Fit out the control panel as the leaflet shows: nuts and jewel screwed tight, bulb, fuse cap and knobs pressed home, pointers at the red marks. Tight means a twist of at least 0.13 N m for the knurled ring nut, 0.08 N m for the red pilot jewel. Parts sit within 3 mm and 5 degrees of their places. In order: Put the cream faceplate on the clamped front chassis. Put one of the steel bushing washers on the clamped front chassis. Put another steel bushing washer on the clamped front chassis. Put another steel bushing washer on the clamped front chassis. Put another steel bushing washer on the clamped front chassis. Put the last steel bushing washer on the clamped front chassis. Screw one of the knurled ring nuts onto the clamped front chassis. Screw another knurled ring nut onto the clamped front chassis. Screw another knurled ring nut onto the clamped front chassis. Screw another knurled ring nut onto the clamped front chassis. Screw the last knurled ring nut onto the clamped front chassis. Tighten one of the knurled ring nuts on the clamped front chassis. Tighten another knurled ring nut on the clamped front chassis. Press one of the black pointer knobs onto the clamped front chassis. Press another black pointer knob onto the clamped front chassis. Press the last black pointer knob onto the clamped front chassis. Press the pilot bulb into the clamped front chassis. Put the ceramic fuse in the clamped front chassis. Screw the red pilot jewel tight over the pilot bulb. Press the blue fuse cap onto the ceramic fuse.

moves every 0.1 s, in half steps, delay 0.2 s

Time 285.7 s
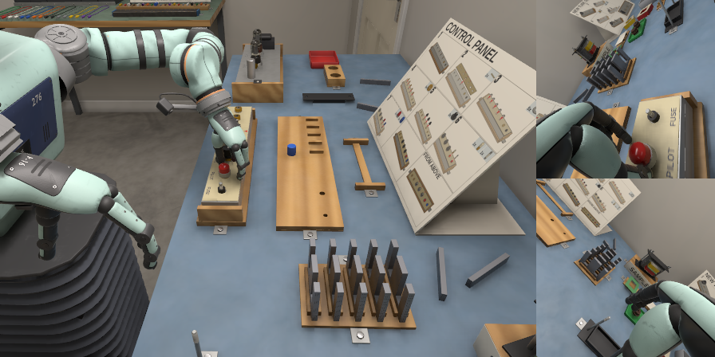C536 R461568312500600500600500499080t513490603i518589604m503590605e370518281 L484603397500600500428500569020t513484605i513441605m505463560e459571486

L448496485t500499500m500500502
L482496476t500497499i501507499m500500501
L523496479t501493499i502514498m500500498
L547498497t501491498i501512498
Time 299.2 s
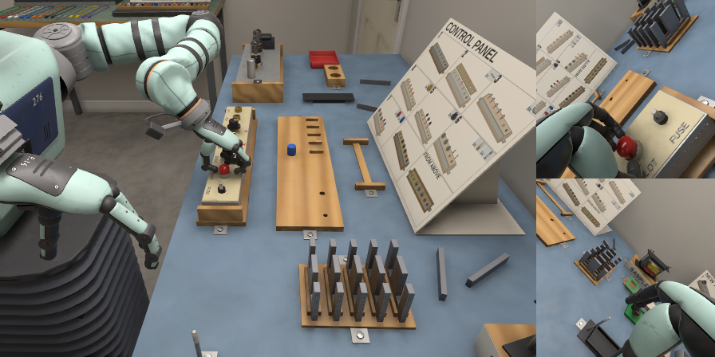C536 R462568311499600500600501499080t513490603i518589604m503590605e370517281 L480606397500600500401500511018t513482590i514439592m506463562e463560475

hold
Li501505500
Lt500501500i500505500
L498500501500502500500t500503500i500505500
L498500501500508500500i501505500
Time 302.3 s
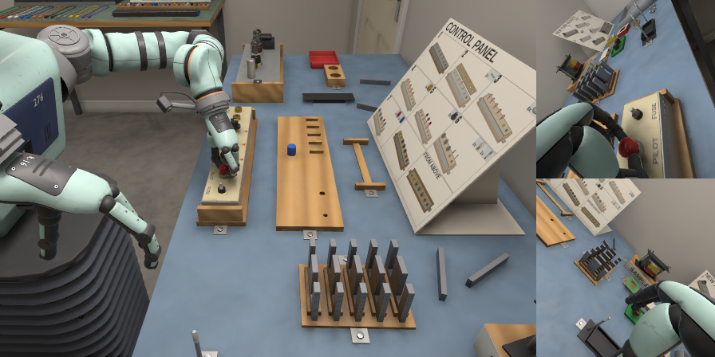C536 R461568311500600500600500499080t513490603i518589604m503590605e370518281 L480604397500600500442500582012t516478591i514445592m506462553e457573489

L572480577500530500500t498502500m500500505
L584494591500534500500i500499500m500500505
L588502594500536500500m500500505e492524506
L586510591502536499500
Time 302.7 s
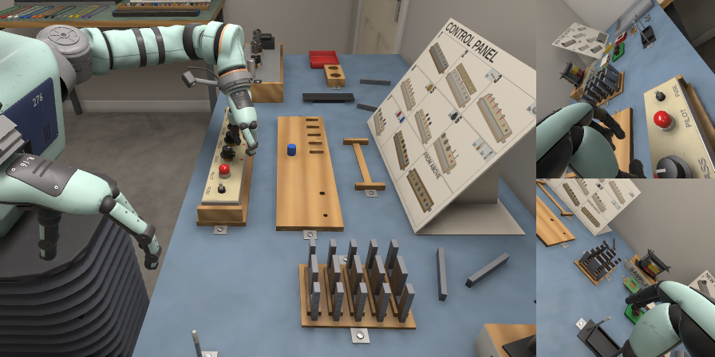C536 R462568311500600500600500499080t513490603i518589604m503590605e370518281 L492598408500600500456500590020t515483591i514439592m506463557e454571495

L570532574502530499500
L551552554501522498500
L529554531501512498500
L509544511
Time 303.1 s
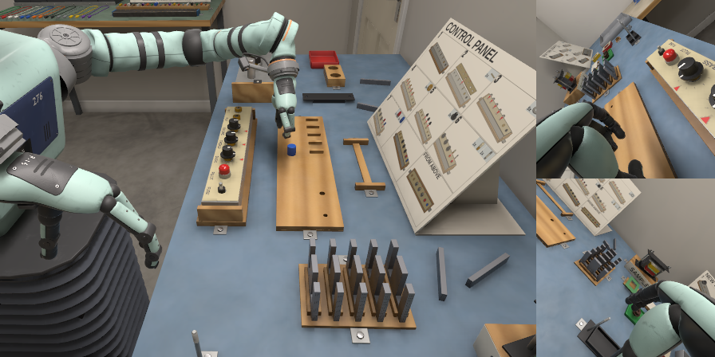C536 R462568312500600500600500499080t513490603i518589604m503590605e370517281 L510602427499600499480500598019t514483591i514439592m506463562e453576494

L499522502
Lm500500501
L496498499
hold
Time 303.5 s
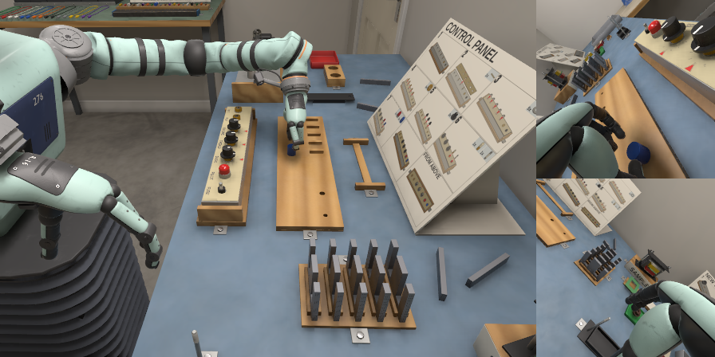C536 R462568312500600500600500499080t513490603i518589604m503590605e370517281 L514611431500600499486501599019t514483591i514439592m506463562e453581493

L498500499t500497500i500503500
L498508501t500495500i500505500
L498516501i501505500
L498514501i501505500
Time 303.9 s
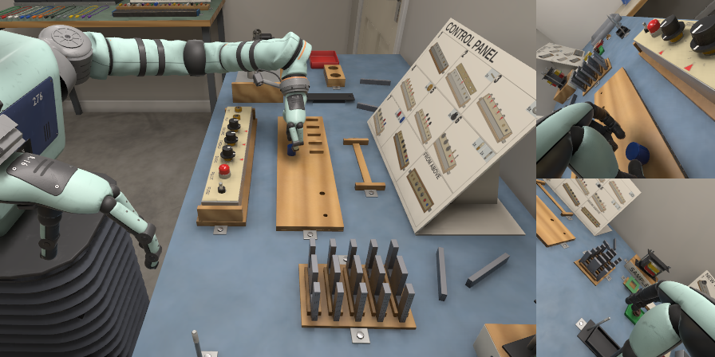C536 R462568312499600500600501499080t513490603i518589604m503590605e370517281 L514611431500600500485500599019t514482591i514439592m506463563e453581493

L498510501t500498500i501505500
Lt500498500i500505500
Lt500498500i500505500
Lt500500499i500501500
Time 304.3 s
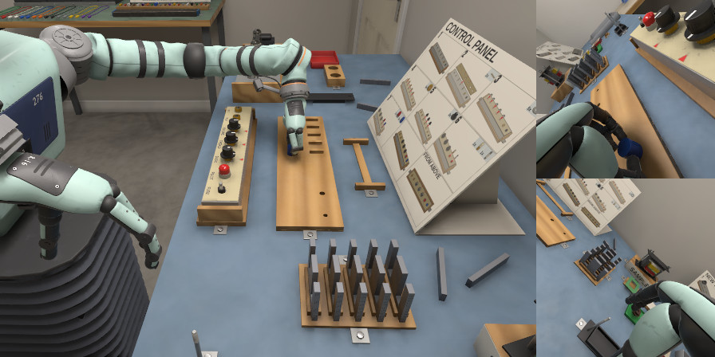C536 R462568312499600500600501499080t513490603i518589604m503590605e370517281 L514615431500600500485500599011t514478591i515446592m506463563e453583493

L498494499t500499499i500502499m500500499
L498482499t501496498i501504498m500500497
L495464496t501494498i501505497
L486444484t500495498m500500497
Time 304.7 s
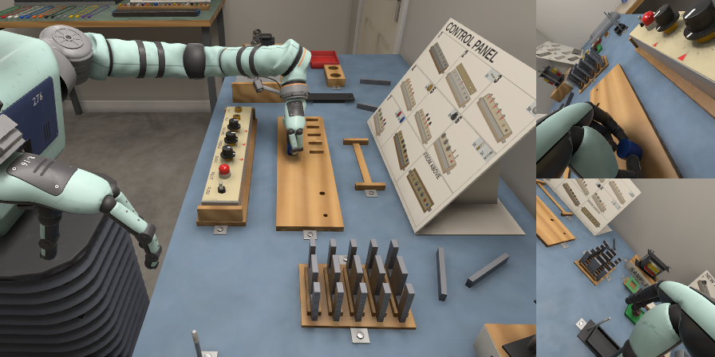C536 R462568312500600500600500499080t513490603i518589604m503590605e370517281 L514615431500600500485500599009t514478591i515448592m506463562e453583493

L472434467t500494498i501507497m500500497
L454440443
L439454422m500500497
L429474407500500500500
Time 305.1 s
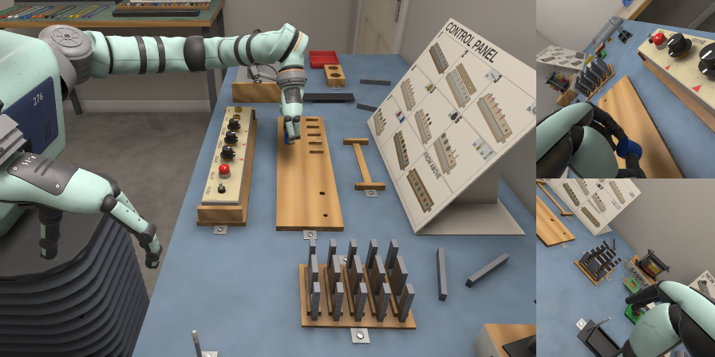C536 R462568312499600500600501499080t513490603i518589604m503590605e370517281 L511604427500600500485500599008t515476590i515448591m506463559e454577493

L423490397
L421496396m500500498
L424498401
L433498412
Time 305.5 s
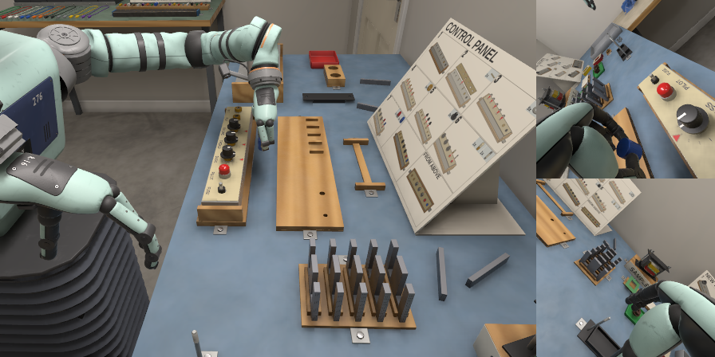C536 R462568312499600500600501499080t513490603i518589604m503590605e370517281 L497599407501600501485499599007t515476590i515448592m506463556e457574489

L446498428m500499498
L463500454
L479504477t500496498i501506497
L490502493
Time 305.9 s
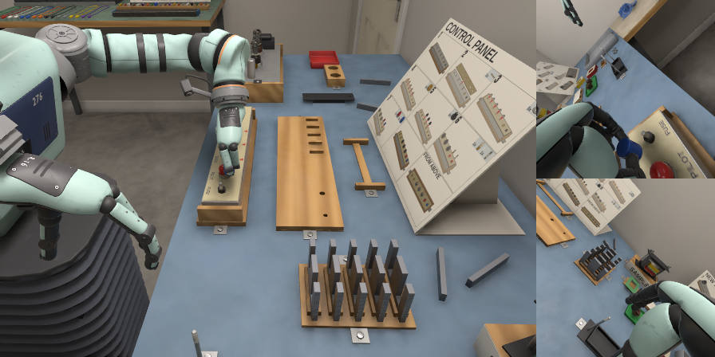C536 R462568311499600500600501499080t513490603i518589604m503590605e370517281 L482599388500600501485499599007t515476590i515448592m506463554e461573479

Lt500499499i501504498m500500501
Lm500501502
hold
Lm500501502
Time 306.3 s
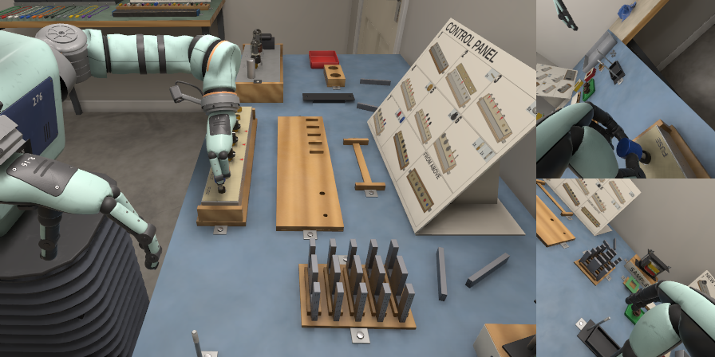C536 R462568311499600500600501499080t513490603i518589604m503590605e370517281 L480600384500600500485500599008t515476590i515448592m506462553e462573476

L499500502496500499500
L499504502494500498500
L498508501
L498512501
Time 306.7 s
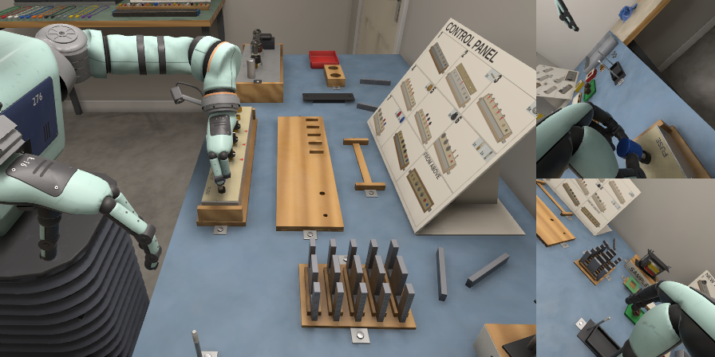C536 R462568311500600500600500499080t513490603i518589604m503590605e370517281 L480600384501600498485502599007t515476590i515448592m506463555e462574477

L498510501
L498506501
L499504502
L499502502
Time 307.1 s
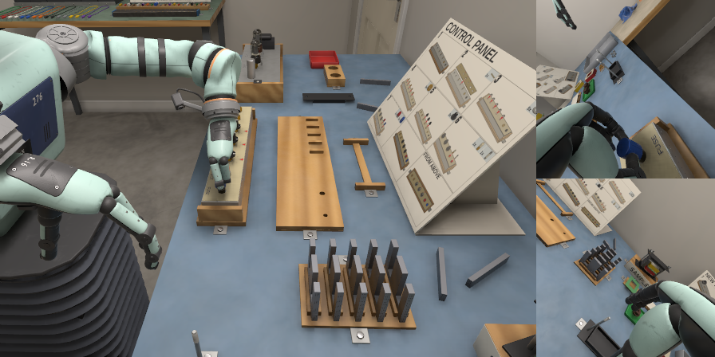C536 R462568311499600500600501499080t513490603i518589604m503590605e370517281 L480603384501600498485502599007t515476590i515448592m506463556e461577477

L498502501
L497504503
hold
hold
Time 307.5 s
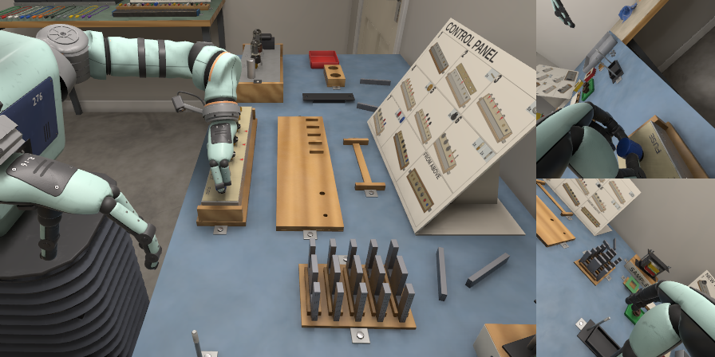C536 R462568311499600500600501499080t513490603i518589604m503590605e370517281 L480604384501600498485502599007t515476590i515448592m506463556e461577477

L499502502499500502500t499497499i501506497
L499504502496500505500t499496499i501507497m500499499
L499506502t499495498i501508496m500499498
L499510504t499494498
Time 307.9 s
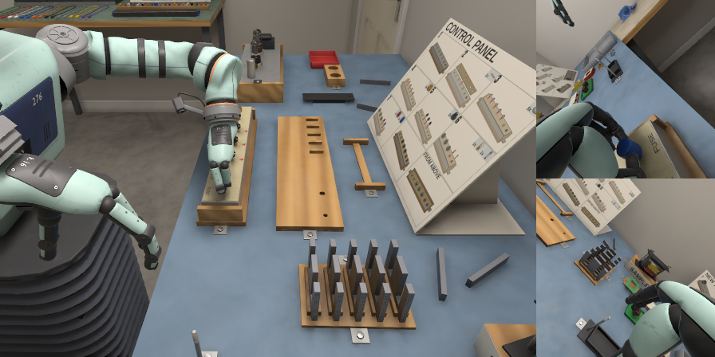C536 R462568311500600500600500499080t513490603i518589604m503590605e370517281 L480605384500600498485502599007t515476590i515448592m506463556e461578477

L499514504t500493497i502509495
L499516504t500492497i502510495m500500499
L501518504t501491496
hold
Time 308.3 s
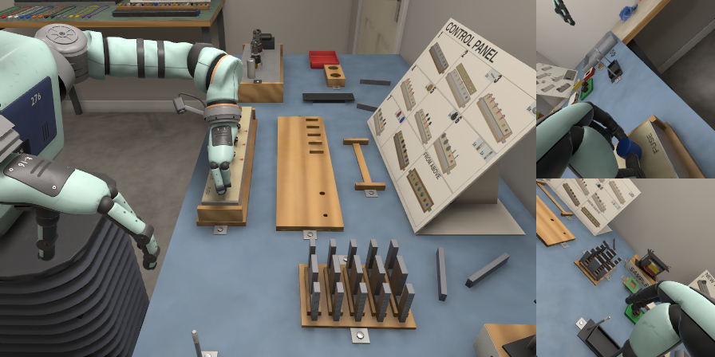C536 R461568311500600500600500499080t513490603i518589604m503590605e371517281 L480605384499600498485502599008t515475590i515448592m506462554e461578477

hold
L499518504
hold
hold
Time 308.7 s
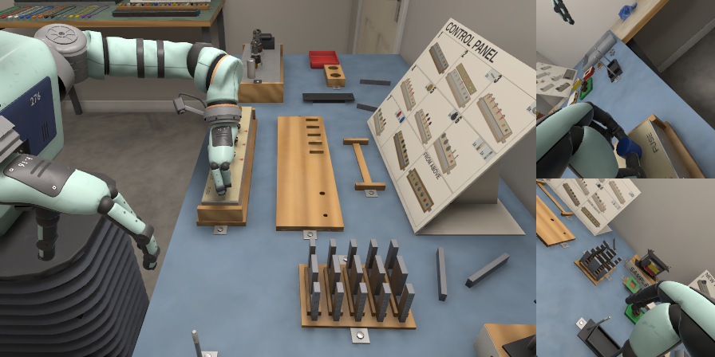C536 R461568311500600500600500499080t513490603i518589604m503590605e371517281 L480605384499600498485502599007t515475590i515448592m506462553e461578477

L499518504496502501500
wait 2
L499508504t500496498i501505498
L499500504t500500499i500501500
L499496504t500501500i500499500
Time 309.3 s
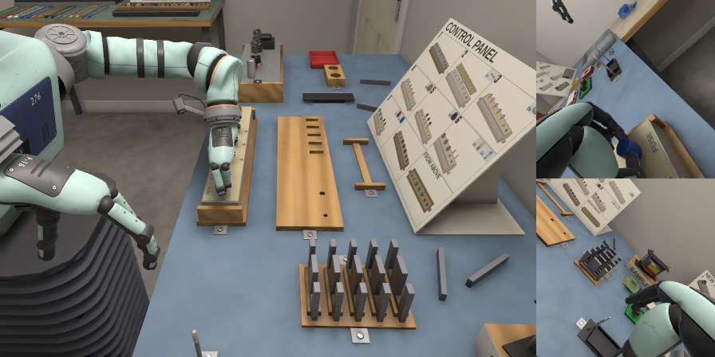C536 R461568311500600500600500499080t513490603i518589604m503590605e371517281 L480605384499600499485501599007t515475591i515448592m506462553e461578477

L499492504t500502500i500498500
L501476504t499503500i500497499
L507454506t498504499i499497499
L523428513t498509499i499491499m500501503
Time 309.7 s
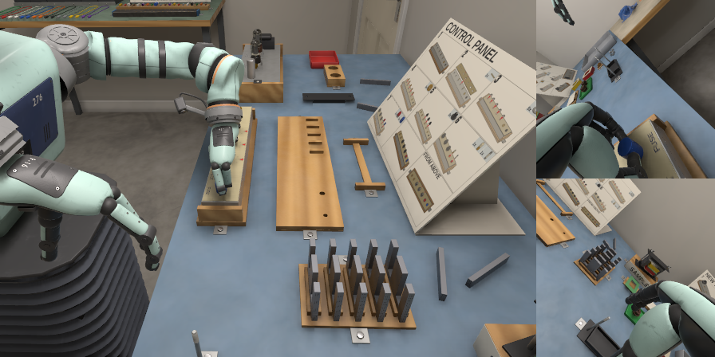C536 R462568311499600500600501499080t513490603i518589604m503590605e371517281 L480605384498600498485502599009t516476591i515447592m506462553e461578477

L539408517t496512500i498487500m500501506
L546412519t498514505i498483504m500501506
L548426520t499512507i499486507m500500505
L539448517t500507505m500500504
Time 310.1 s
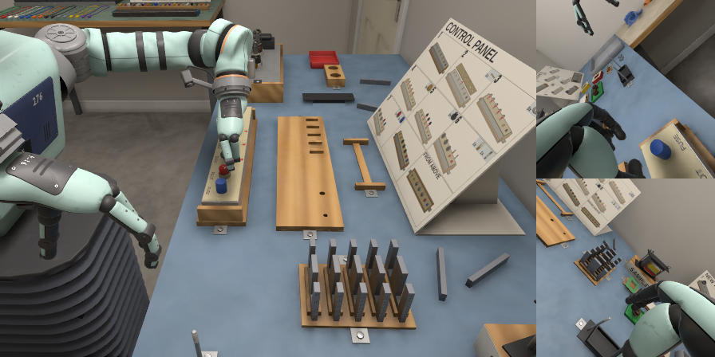C536 R462568312500600500600500499080t513490603i518589604m503590605e370517281 L485590387498600497485503599021t514485591i514438591m506463556e462569477

L527468514t500504503
L512484508
hold
hold
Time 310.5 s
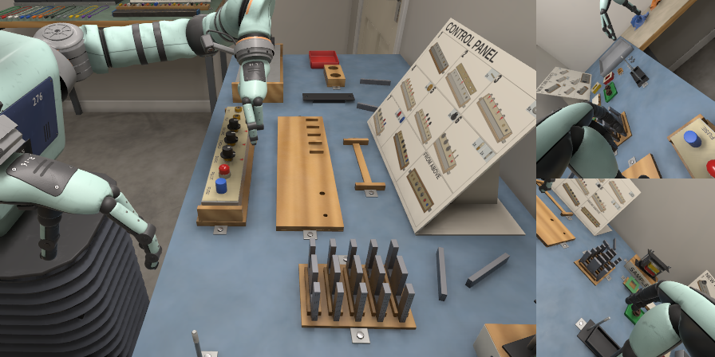C536 R462568311500600500600500499080t513490603i518589604m503590605e370517281 L495579390498600497486503599039t513496597i513424598m506464562e463562475

hold
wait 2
L499498504
hold
hold
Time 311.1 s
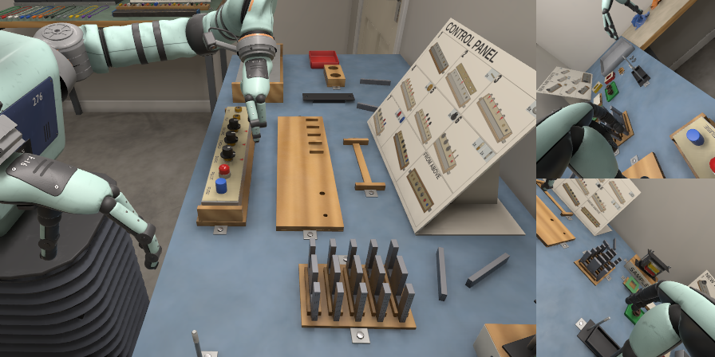C536 R462568311500600500600500499080t513490603i518589604m503590605e370517281 L495578390498600497486503599040t513497598i513424598m506464562e463561475

hold
hold
hold
hold
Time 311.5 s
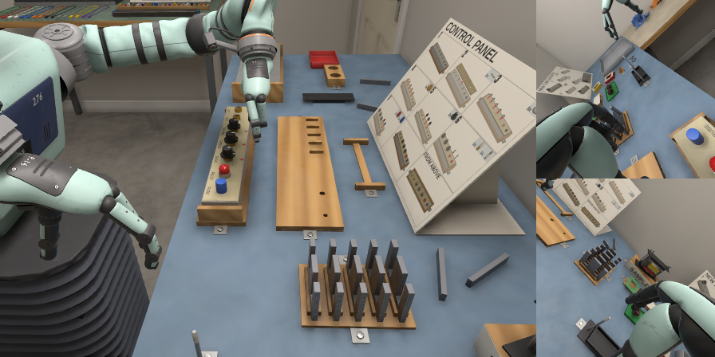C536 R462568311500600500600500499080t513490603i518589604m503590605e370517281 L495578390498600497485503599040t513497598i513424598m506464562e463561475

hold
hold
hold
hold
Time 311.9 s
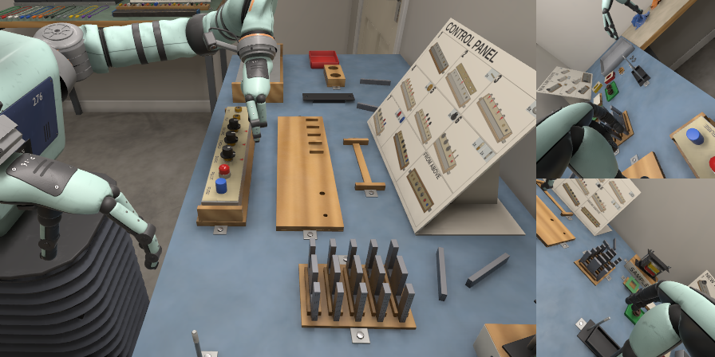C536 R462568311500600500600501499080t513490603i518589604m503590605e370517281 L495578390498600497485503599040t513497598i513424598m506464562e463561475

done
